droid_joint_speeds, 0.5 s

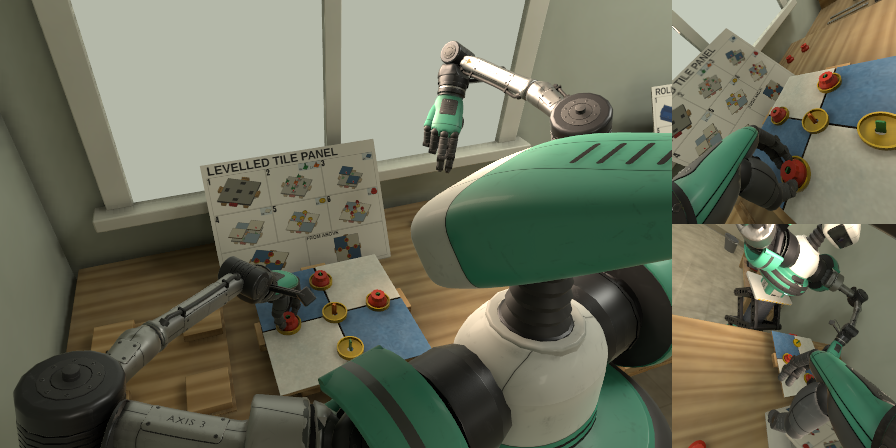R joints 127 39 -130 46 -29 115 58, 513 -342 276, 1 0 -100, -63 78 -1, 42, tips 15 18 124, 23 75 125, 6 75 125, -10 40 66, -22 39 59. L joints 113 56 -118 117 84 -36 10, 466 102 80, 1 0 -100, -60 80 -1, 22, tips 15 -27 124, 24 -65 126, 6 -63 125, -10 -42 58, -22 -41 53. Torso joints 253. Base. Camera -136 375 798, 67 -44 -60, -55 -84 0

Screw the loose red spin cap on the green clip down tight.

[0.00, 0.00, 0.00, 0.00, 0.00, 0.00, 0.00, 0.57, 0.000, 0.000, 0.000, 0.000, 0.000, 0.000, 0.000, 0.000, 0.000, 0.000, 0.000, 0.000, 0.000, 0.000, 0.000, -0.06, -0.01, 0.07, -0.09, 0.32, -0.03, -0.53, 0.93, 0.001, -0.012, -0.004, -0.001, 0.005, -0.002, 0.000, 0.006, -0.002, 0.001, -0.003, -0.006, 0.000, 0.000, 0.000, 0.000, 0.000, 0.000, 0.000]
